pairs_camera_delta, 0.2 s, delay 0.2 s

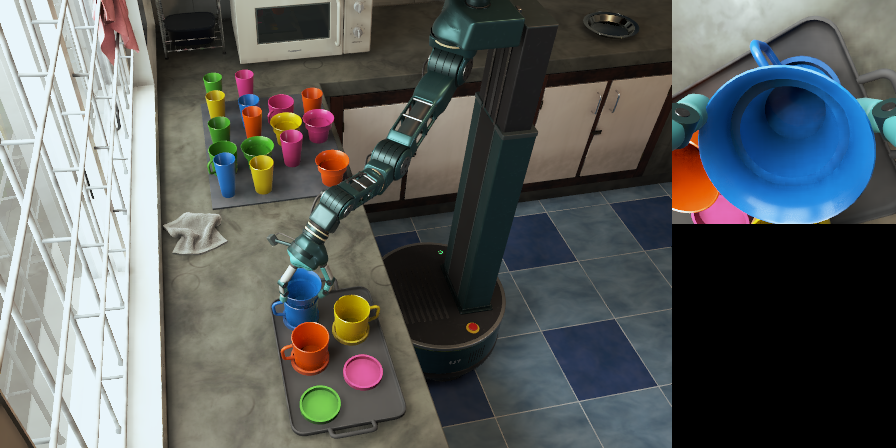R -83 156 1632, -15 79 60, 71 -34 62, 90, tips 0 -59 152, 46 27 153, -41 24 152. Base. Camera 1375, 1 -72 -69

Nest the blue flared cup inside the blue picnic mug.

position x=+0 y=+12 z=+11 rotation rx=-0.1 ry=+0.0 rz=+0.0 grip=-15 thumb thumb_x=+0 thumb_y=+12 thumb_z=-1 index index_x=-14 index_y=-11 index_z=-2 middle middle_x=+10 middle_y=-6 middle_z=-2 | base forward=+0 left=+0 turn_left=+0.0
